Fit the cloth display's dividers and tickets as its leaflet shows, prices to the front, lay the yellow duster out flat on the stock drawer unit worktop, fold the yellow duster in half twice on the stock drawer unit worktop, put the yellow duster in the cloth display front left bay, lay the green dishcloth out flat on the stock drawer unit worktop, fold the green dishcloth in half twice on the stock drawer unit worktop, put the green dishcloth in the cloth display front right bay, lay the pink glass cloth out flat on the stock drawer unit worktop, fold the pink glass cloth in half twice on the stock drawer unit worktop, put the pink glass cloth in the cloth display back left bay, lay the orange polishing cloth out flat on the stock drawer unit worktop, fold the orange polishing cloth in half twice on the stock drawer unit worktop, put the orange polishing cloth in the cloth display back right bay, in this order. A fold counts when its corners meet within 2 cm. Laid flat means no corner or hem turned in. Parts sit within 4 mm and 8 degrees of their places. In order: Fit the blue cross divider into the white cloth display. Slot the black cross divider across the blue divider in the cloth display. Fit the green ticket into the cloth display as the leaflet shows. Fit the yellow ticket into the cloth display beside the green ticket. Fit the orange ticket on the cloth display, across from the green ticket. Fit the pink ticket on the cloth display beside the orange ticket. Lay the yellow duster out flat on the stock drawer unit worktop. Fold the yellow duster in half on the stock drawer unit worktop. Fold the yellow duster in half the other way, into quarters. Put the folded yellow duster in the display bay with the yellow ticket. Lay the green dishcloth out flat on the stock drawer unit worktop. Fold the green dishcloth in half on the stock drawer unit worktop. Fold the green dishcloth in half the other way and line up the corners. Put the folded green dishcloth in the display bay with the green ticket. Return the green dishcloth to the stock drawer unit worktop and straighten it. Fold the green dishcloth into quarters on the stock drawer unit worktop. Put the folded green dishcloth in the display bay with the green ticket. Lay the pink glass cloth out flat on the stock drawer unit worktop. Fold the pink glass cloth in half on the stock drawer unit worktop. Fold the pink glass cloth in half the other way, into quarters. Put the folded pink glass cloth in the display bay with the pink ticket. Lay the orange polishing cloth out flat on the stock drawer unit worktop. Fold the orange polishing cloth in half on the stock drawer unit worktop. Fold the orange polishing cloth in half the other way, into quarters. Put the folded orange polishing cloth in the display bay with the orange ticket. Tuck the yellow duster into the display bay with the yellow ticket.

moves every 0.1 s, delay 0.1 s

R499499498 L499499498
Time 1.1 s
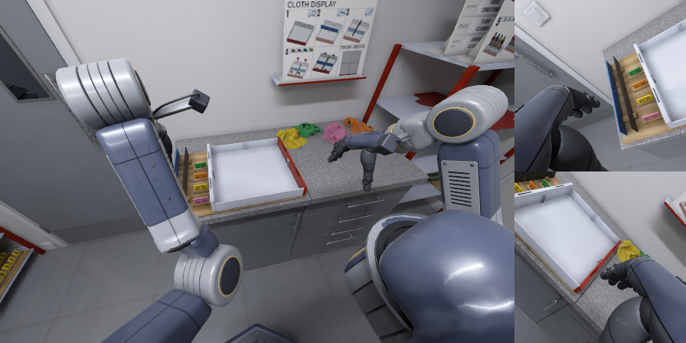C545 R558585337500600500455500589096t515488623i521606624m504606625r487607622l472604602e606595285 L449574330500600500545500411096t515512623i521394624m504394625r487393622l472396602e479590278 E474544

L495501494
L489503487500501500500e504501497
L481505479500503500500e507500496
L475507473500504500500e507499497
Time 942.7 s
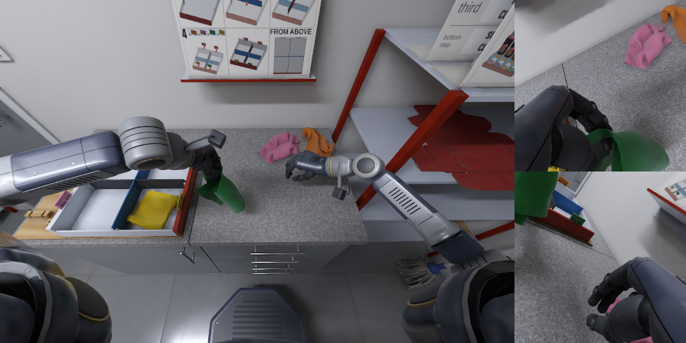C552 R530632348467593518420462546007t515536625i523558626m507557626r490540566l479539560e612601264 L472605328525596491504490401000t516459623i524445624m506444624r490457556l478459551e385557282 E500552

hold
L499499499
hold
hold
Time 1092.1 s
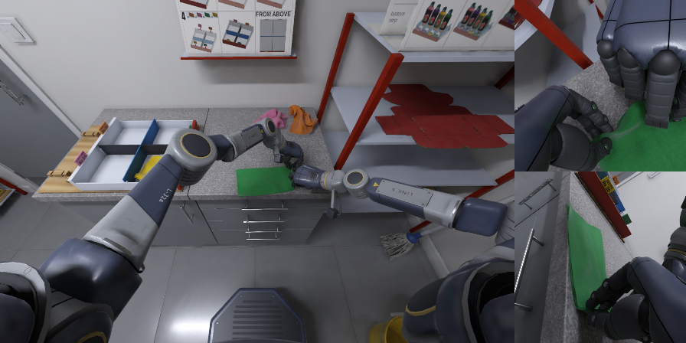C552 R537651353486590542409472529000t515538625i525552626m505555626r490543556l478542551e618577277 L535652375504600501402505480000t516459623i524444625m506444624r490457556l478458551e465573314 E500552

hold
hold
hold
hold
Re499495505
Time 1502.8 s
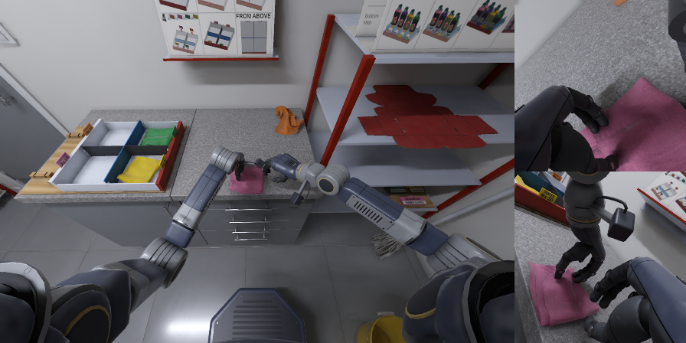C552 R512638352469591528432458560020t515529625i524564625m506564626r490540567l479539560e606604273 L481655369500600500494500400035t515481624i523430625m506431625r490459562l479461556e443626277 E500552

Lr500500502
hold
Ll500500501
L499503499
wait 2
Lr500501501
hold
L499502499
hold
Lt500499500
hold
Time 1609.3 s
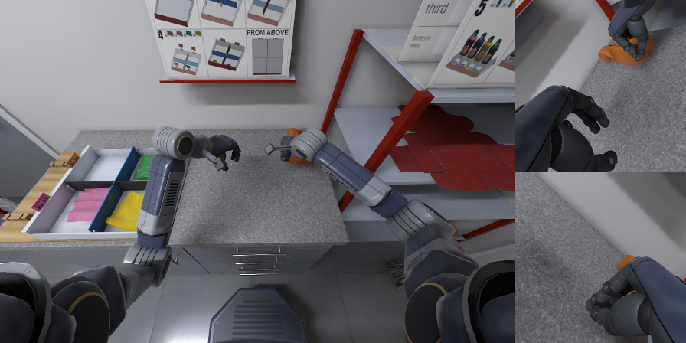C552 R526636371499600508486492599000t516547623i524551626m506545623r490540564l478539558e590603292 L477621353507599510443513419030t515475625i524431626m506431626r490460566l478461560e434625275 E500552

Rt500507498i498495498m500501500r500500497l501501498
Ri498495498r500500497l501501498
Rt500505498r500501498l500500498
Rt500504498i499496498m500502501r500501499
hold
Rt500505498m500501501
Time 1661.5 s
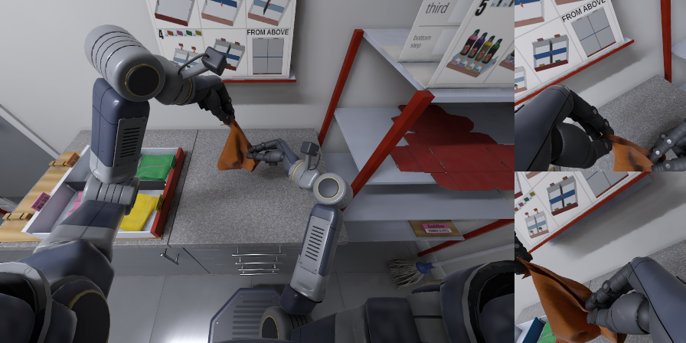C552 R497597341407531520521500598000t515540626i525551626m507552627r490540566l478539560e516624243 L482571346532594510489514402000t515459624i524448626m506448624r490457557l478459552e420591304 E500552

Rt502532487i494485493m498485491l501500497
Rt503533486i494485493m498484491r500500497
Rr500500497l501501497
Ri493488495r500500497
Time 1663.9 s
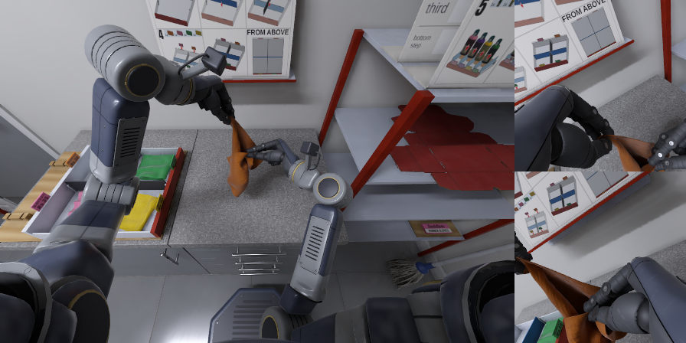C552 R497597341407531520520500598000t515543626i526547625m506551626r490543556l478542551e516624243 L482571346532594510489514402000t515459624i524448626m506448624r490457557l478459552e420591304 E500552

hold
hold
hold
hold
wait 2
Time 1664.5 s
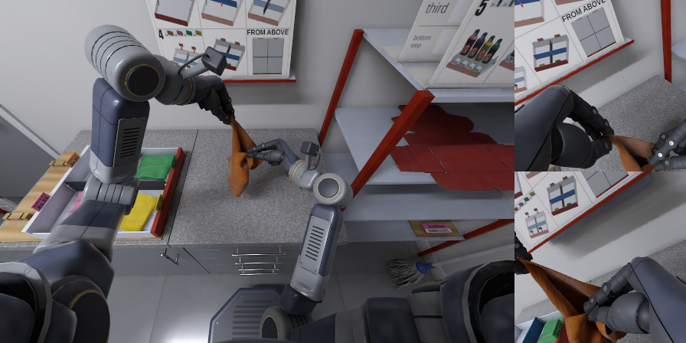C552 R497597341407531520520500598000t515543626i526547625m506551626r490543556l478542551e516624243 L482571346532594510489514402000t515459624i524448626m506448624r490457557l478459552e420591304 E500552

hold
hold
hold
hold
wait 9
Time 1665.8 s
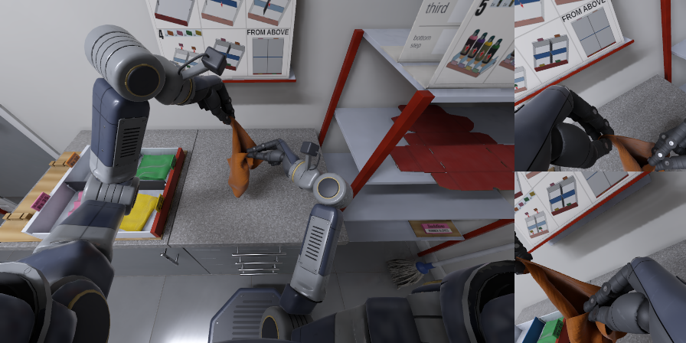C552 R497597341407531520520500598000t515543626i526547625m506551626r490543556l478542551e516624243 L482571346532594510489514402000t515459624i524448626m506448624r490457557l478459552e420591304 E500552

hold
hold
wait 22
R502504496t503530487 Lt501491497i499505498m500503499l500500501
R504508494499499500500t502528488m499486492 Lt502485494i498508496m499506497
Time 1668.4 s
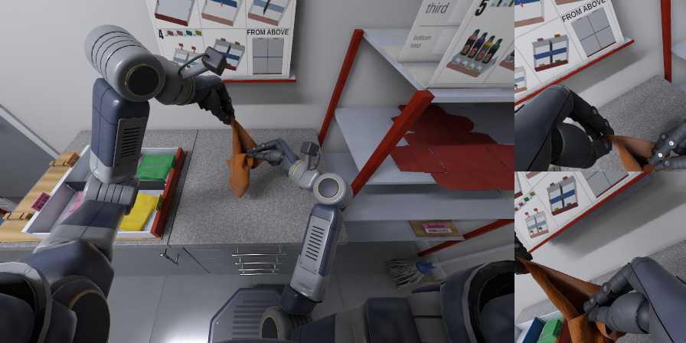C552 R497597341407531520521500598000t515543626i526547625m506551626r490543556l478542551e516624243 L482571346532594510489514402000t515459624i524448626m506448624r490457557l478459552e420591304 E500552

R506512492499499499500t502527489i494490496 Lt502480492i497510496m499508496l501500500
R507515490500499499500m499487493 Li497510496r500500499l500500499
R508516489500499499500t502526489
R508517489500498498500
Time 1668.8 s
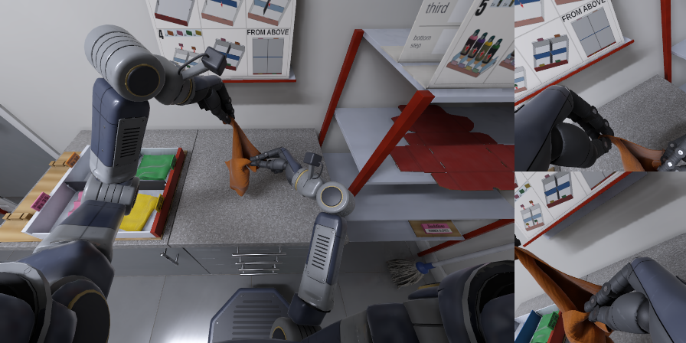C552 R499604337407533518519500598000t516543626i525548625m509551627r490543556l478542551e523627237 L482571346532594510489514402000t515457624i523448626m506449624r490457557l478459552e420591304 E500552

R507518490
R505518492500499499500t501526490
R504519493499499499500
R503520494499498499500 Lr500499499
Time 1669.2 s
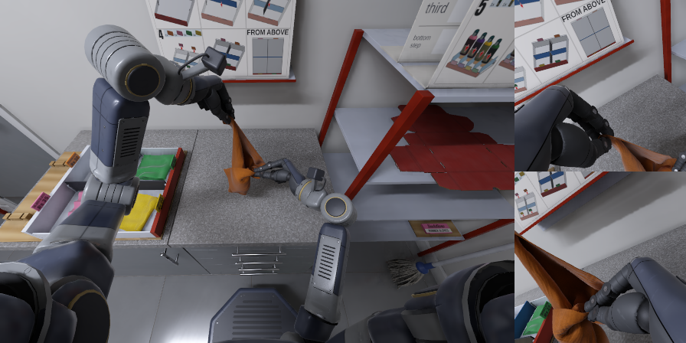C552 R502611334407534516517500598000t516543626i526548625m509551627r490543556l478542551e524627232 L482571346532594510489514402000t515457624i523448626m506449624r490457556l478459551e420591304 E500552

R503520494500498499500
R504519495500499498500
R504519495500499498500e494496496
R503519494
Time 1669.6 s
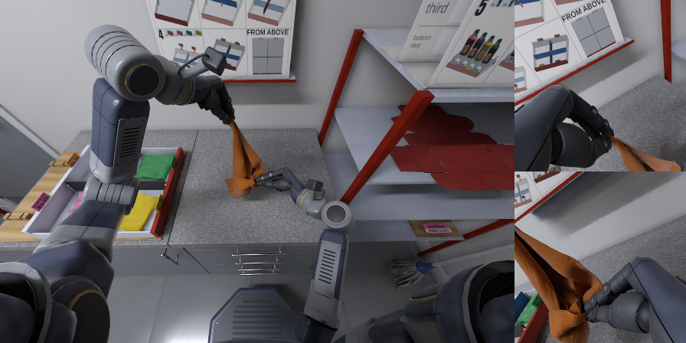C552 R503621332408536514515500599000t516543626i526548625m508551627r490543556l478542551e521625228 L482571346532594510489514402000t515457624i523448626m506449624r490457556l478459551e420591304 E500552

R502515495500499499500
R502510497
R502505498
hold
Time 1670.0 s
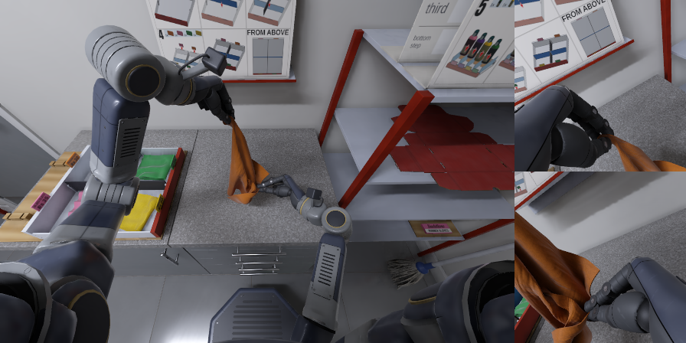C552 R504626331408537513514500599000t516543626i526548625m508551627r490543556l478542551e520624227 L482571346532594510489514402000t515457624i523448626m506449624r490457556l478459551e420591304 E500552

hold
hold
hold
R503501499t501523491i495491496m497489493
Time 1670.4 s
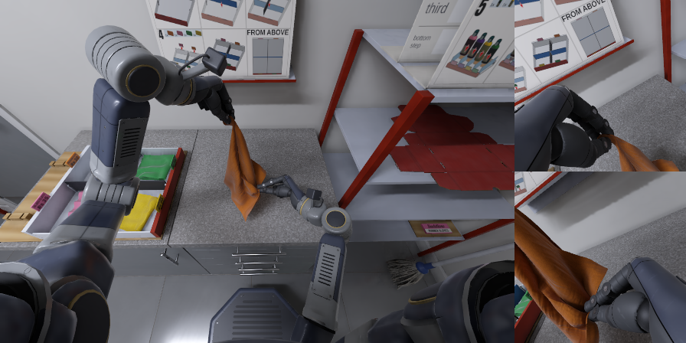C552 R504626331408537513514500599000t516543626i526548625m508551627r490543556l478542551e520624227 L482571346532594510489514402000t515457624i523448626m506449624r490457556l478459551e420591304 E500552

R506502500499499500500t500515494i497494497m497492495r500498504l500500501
R509501499499498500500t499498498i499505500m499504498r500496505l501498506
R512499497500498500500t499499499i499505501m498500499r500498508l501498507
R514499497t500492499i498511500m499507499r500499506
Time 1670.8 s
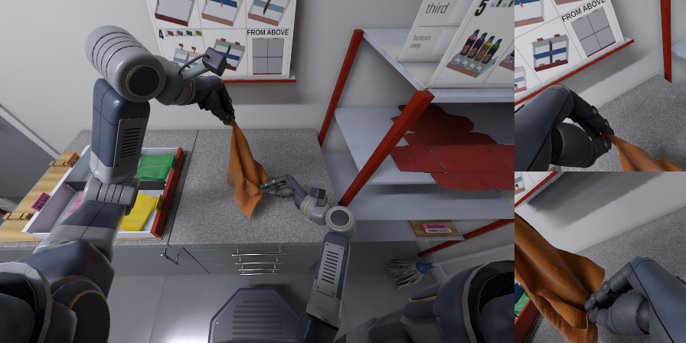C552 R507627330408537511512501599000t515541625i525551626m507554626r490540560l479540555e522626228 L482571346532594510489514402000t515457624i523448626m506449624r490457556l478459551e420591304 E500552

R514498497501498500500t500496499i498506499m499503499r500500504l500499503
R513499498500497500500t500489499i498513498m500511499r500500502
R514500500500497500500t500497500i500503500m500503500
R514500500500497500500t500490500i501509500m500510500
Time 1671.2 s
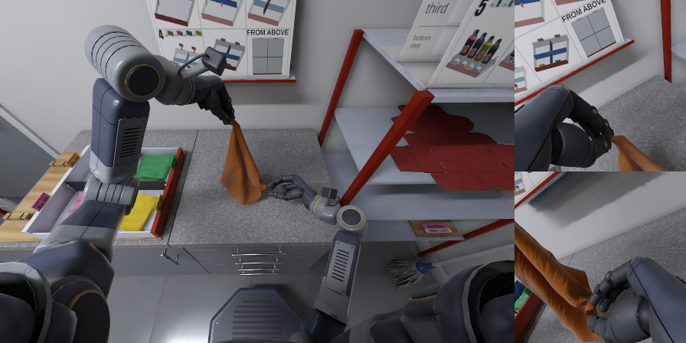C552 R513626330408537508509500600016t515532624i523563624m506562625r490540566l479539559e529629231 L482571346532594510489514402000t515457624i523448626m506449624r490457556l478459551e420591304 E500552

R514501499500497500500t500495500i501504501m500505500
R514501500500497500500t500489500i500510500m500511500
R514501500500497500500t500496500i500503500m500503500
R514501500500497500500t500494500i500505500m500506500
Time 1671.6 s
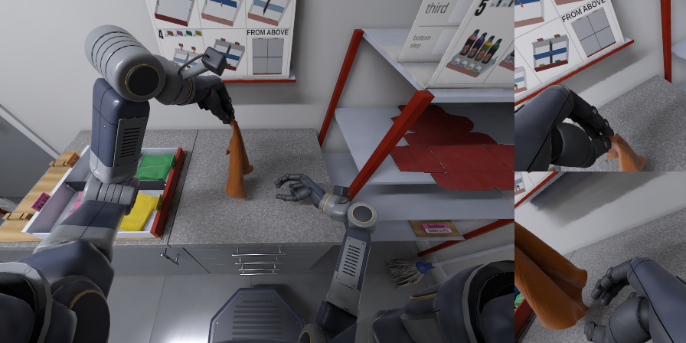C552 R519627330407538504504500600033t515523624i523571625m506571625r490540566l479539559e536631234 L482571346532594510489514402000t515457624i523448626m506449624r490457556l478459551e420591304 E500552

R513501500500497500500
R510501500500497500500i500503500
R507500499
R504499499
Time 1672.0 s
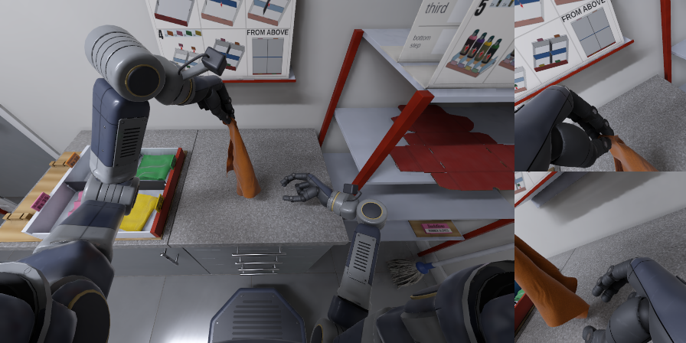C552 R524627330407538500500500600039t515520624i523574625m506574625r490540566l479539559e542633236 L482571346532594510489514402000t515457624i523448626m506449624r490457556l478459551e420591304 E500552

hold
hold
hold
hold
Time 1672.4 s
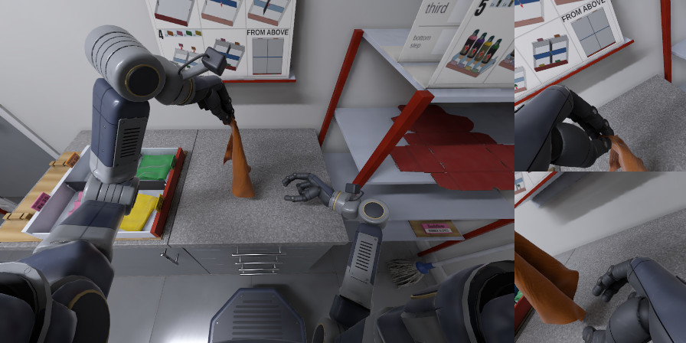C552 R524627331407538500500500600039t514520624i523574625m506574625r490540566l479539559e543633237 L482571346532594510489514402000t515457624i523448626m506449624r490457556l478459551e420591304 E500552

hold
hold
hold
hold
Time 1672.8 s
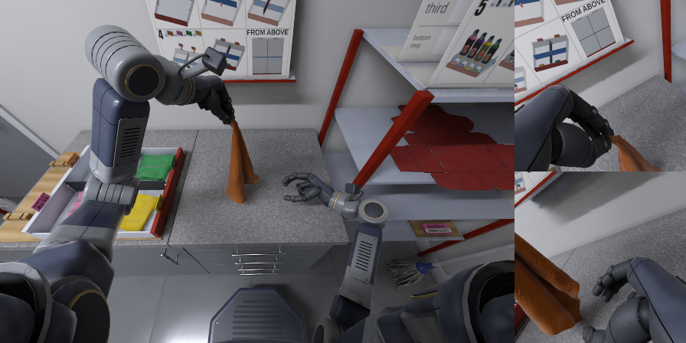C552 R524627331407538500500501600039t514520624i523574625m506574625r490540566l479539559e543633237 L482571346532594510489514402000t515457624i523448626m506449624r490457556l478459551e420591304 E500552

R499500499
hold
hold
hold
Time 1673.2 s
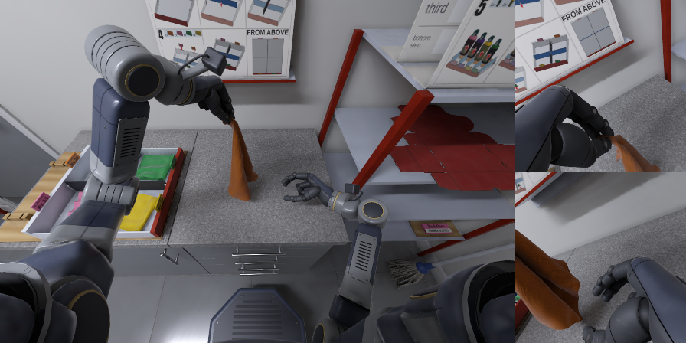C552 R524628331407538500500500600039t514520624i523574625m506574625r490540566l479539559e543633237 L482571346532594510489514402000t515457624i523448626m506449624r490457556l478459551e420591304 E500552

hold
hold
hold
hold
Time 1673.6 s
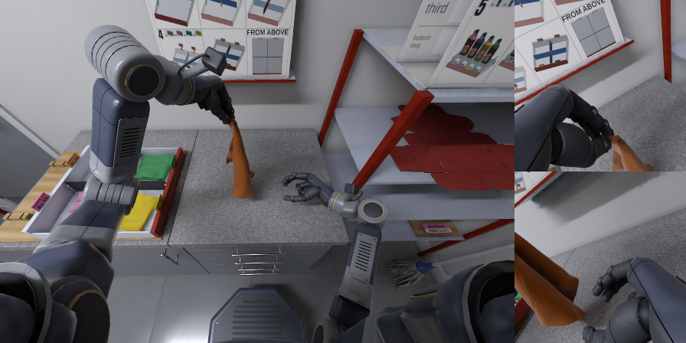C552 R524628331407538500500500600039t514520624i523574625m506574625r490540566l479539559e543633237 L482571346532594510489514402000t515457624i523448626m506449624r490457556l478459551e420591304 E500552

hold
hold
hold
hold
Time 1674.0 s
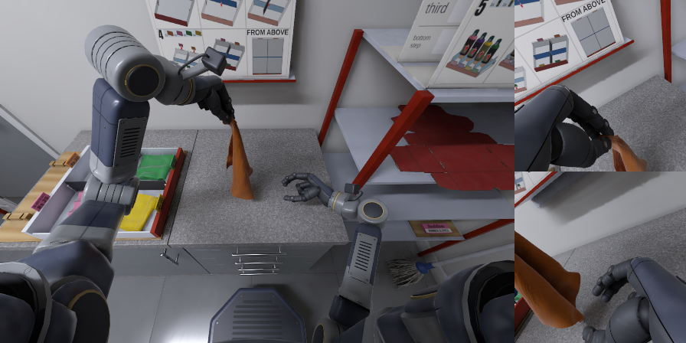C552 R524627331407538500500500600039t514520624i523574625m506574625r490540566l479539559e543633237 L482571346532594510489514402000t515457624i523448626m506449624r490457556l478459551e420591304 E500552

hold
hold
hold
hold
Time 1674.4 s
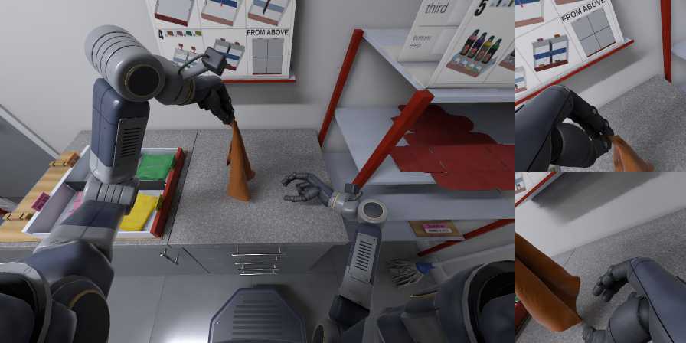C552 R524627331407538500500500600039t514520624i523574625m506574625r490540566l479539559e543633237 L482571346532594510489514402000t515457624i523448626m506449624r490457556l478459551e420591304 E500552

hold
hold
hold
hold
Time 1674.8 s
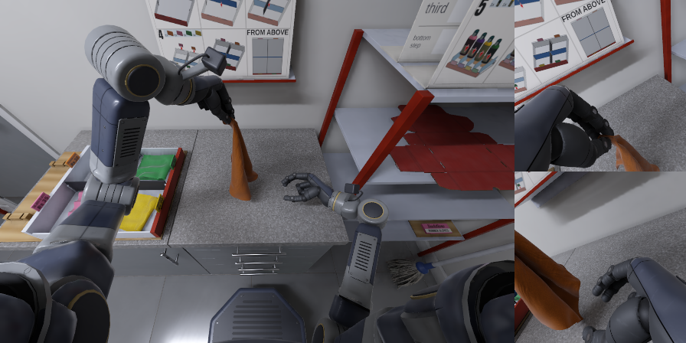C552 R524627331407538500500500600039t514520624i523574625m506574625r490540566l479539559e543633237 L482571346532594510489514402000t515457624i523448626m506449624r490457556l478459551e420591304 E500552

hold
hold
hold
hold
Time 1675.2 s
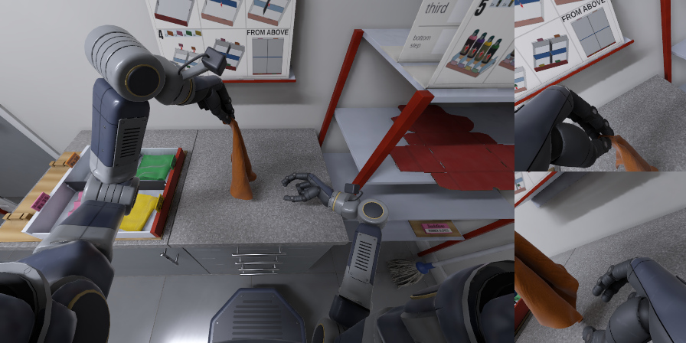C552 R524627331407538500500500600039t514520624i523574625m506574625r490540566l479539559e543633237 L482571346532594510489514402000t515457624i523448626m506449624r490457556l478459551e420591304 E500552

hold
hold
hold
hold
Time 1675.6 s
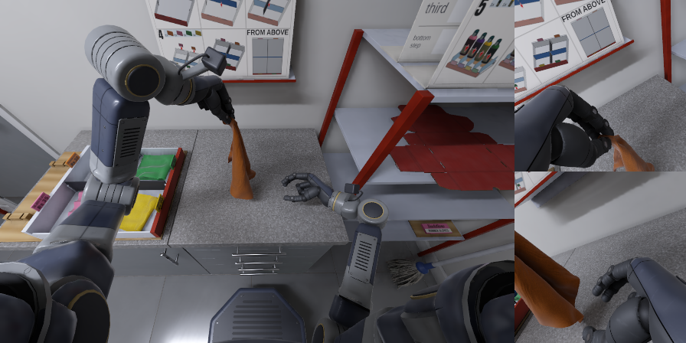C552 R524627331407538500500500600039t514520624i523574625m506574625r490540566l479539559e543633237 L482571346532594510489514402000t515457624i523448626m506449624r490457556l478459551e420591304 E500552

hold
hold
hold
hold
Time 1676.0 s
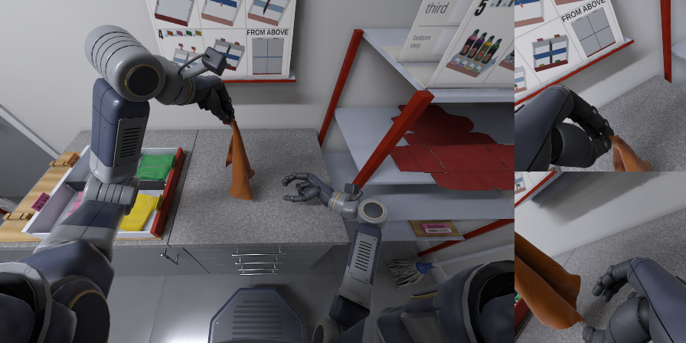C552 R524627331407538500500500600039t514520624i523574625m506574625r490540566l479539559e543633237 L482571346532594510489514402000t515457624i523448626m506449624r490457556l478459551e420591304 E500552

hold
hold
hold
hold
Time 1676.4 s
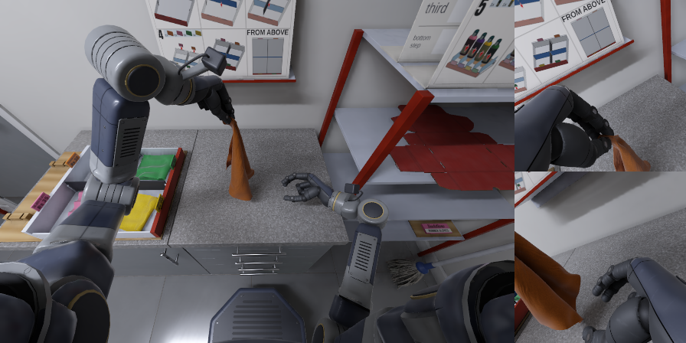C552 R524627331407538500500500600039t514520624i523574625m506574625r490540566l479539559e543633237 L482571346532594510489514402000t515457624i523448626m506449624r490457556l478459551e420591304 E500552

hold
hold
hold
hold
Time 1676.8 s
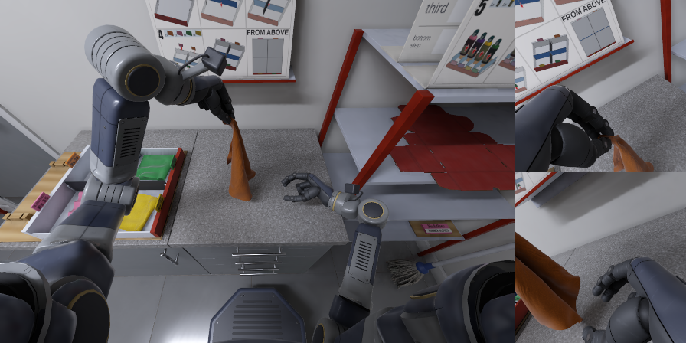C552 R524627331407538500500500600039t514520624i523574625m506574625r490540566l479539559e543633237 L482571346532594510489514402000t515457624i523448626m506449624r490457556l478459551e420591304 E500552

hold
hold
hold
hold
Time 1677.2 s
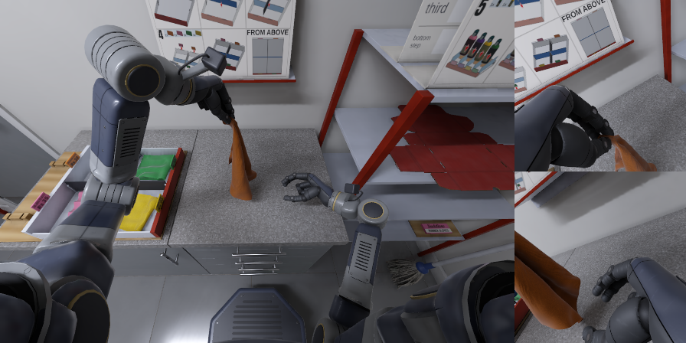C552 R524627331407538500500500600039t514520624i523574625m506574625r490540566l479539559e543633237 L482571346532594510489514402000t515457624i523448626m506449624r490457556l478459551e420591304 E500552

hold
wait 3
L500499498500503500500e496498499
L501499498501506501500e491496498
L501499498501509502500e488494497
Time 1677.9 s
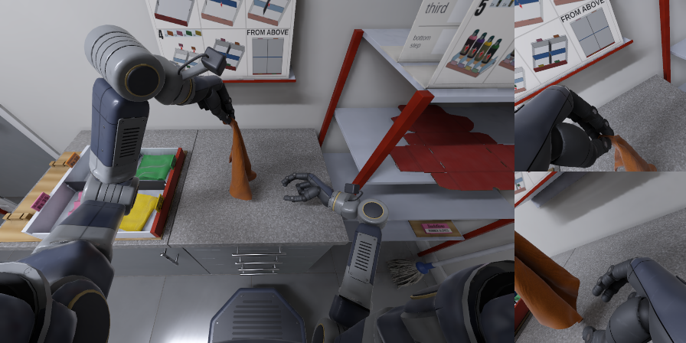C552 R524627331407538500500501600039t514520624i523574625m506574625r490540566l479539559e542633237 L482571346532594509486514402000t515457624i523448626m506449624r490457556l478459551e418590304 E500552

L501499498501511501500e491496497
L501498498501512501500
L501498498501512502500
L501498498501512502500
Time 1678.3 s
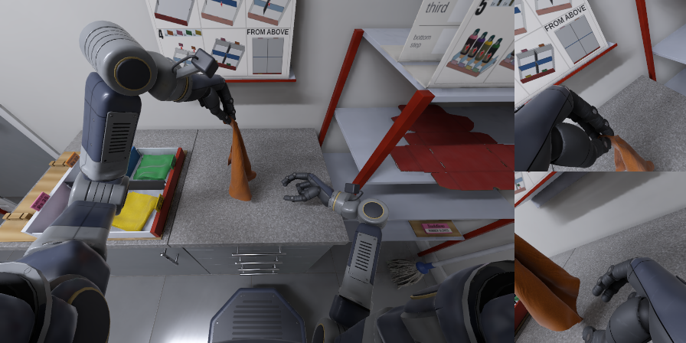C552 R524627331407538500500501600039t514520624i523574625m506574625r490540566l479539559e543633237 L482570346531595505470515406000t515457624i523448626m506449624r490457556l478459551e415589303 E500552

L501498497501512501500
L501498497501512501500
L501499497501512502500
L501499498501512502500
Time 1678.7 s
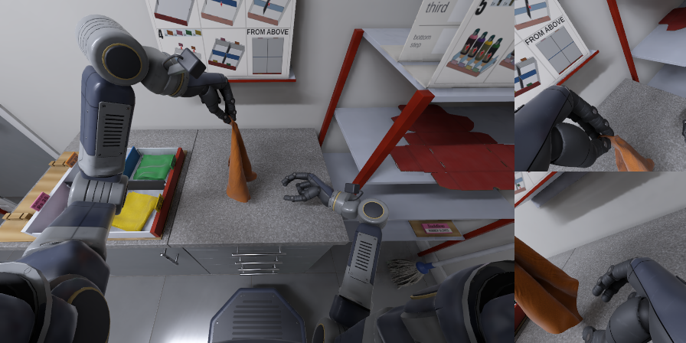C552 R524627331407538500500500600039t514520624i523574625m506574625r490540566l479539559e543633237 L482570345529596501455515412000t514457624i523449626m506449624r490457556l478459551e415589303 E500552

L502499498501512502500
L502498498501512502500
L501498497501512501500m500508496
L501499497501512501500
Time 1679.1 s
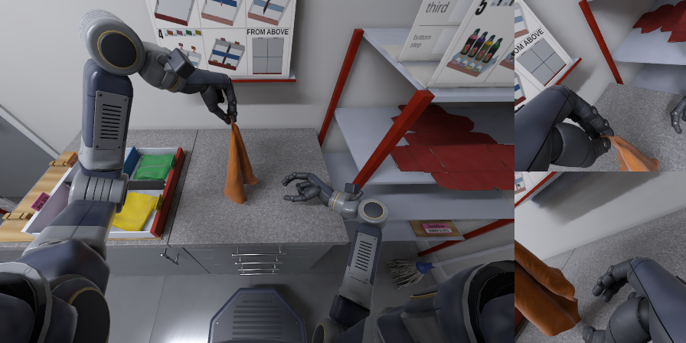C552 R524627331407538500500501600039t514520624i523574625m506574625r490540566l479539559e543633237 L483570344526597497439514422000t514457624i523449625m506449624r490457556l478459551e416588303 E500552

L501499497501512502500
L501498497501513502500i498510496
L501499497502512501500
L502499497502512501500
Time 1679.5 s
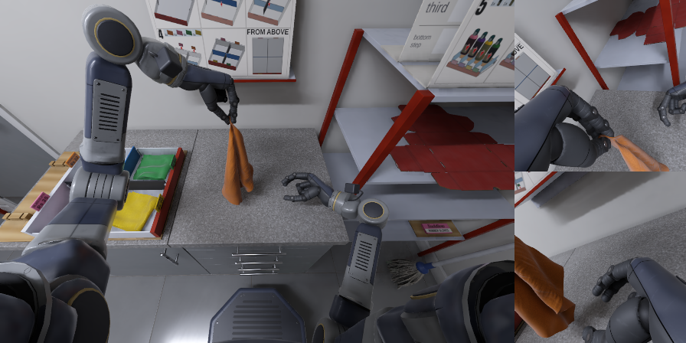C552 R524627331407538500500500600039t514520624i523574625m506574625r490540566l479539559e543633237 L483569343523597494425514436000t515457624i524449625m507449624r490457556l478459551e417587305 E500552

L502499496502512502500
L501498496502512502500t502482492e500494502
L501499497502512501500e495491501
L501499497502512501500e492489500
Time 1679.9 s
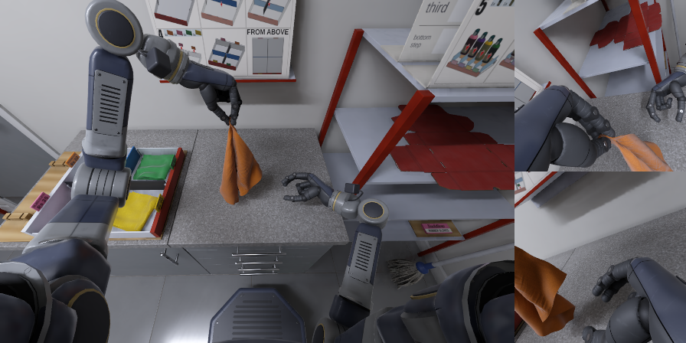C552 R524627331407538500500500600039t514520624i523574625m506574625r490540566l479539559e542633236 L484569342519598493413514453000t515457624i525450625m507449624r490457556l478459551e416585305 E500552

L501499497502512501500e497491502
L501498497502512501500e501493503
L502499496502512502500e499491503
L502499496502512502500e496488502
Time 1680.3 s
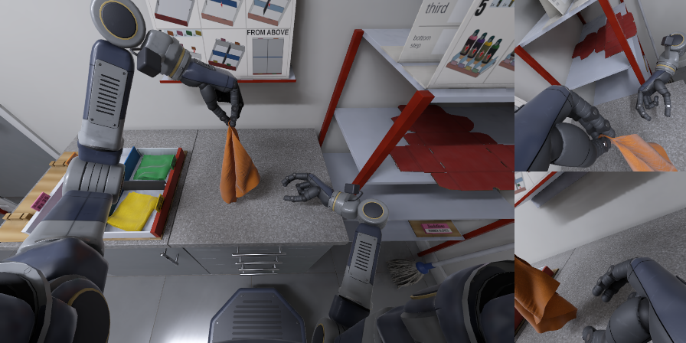C552 R524628331407538500500501600039t514520624i523574625m506574625r490540566l479539559e543633236 L484569342516598493405513470000t515456624i525450625m507449625r490457556l478459551e415580306 E500552

L501499497502512501500e498490502
L501499497502512501500e498490502
L501500496501511501500e497488502
L501499497501509501500e499491502
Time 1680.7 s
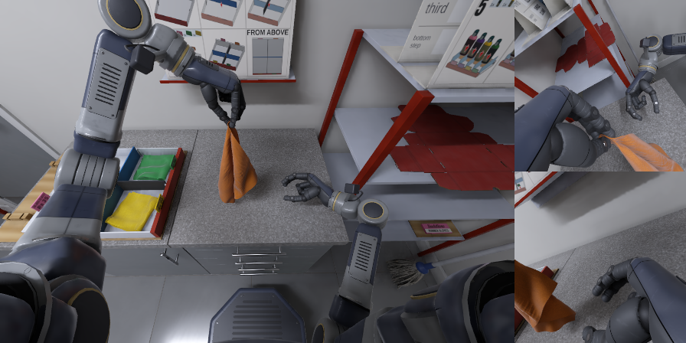C552 R524627331407538500500501600039t514520624i523574625m506574625r490540566l479539559e543633236 L484569341512599493401511489000t514456623i525450625m507449625r490457556l478459551e414575307 E500552

L501498497501506501500
L501499498501503500500
hold
L500500499500500500500
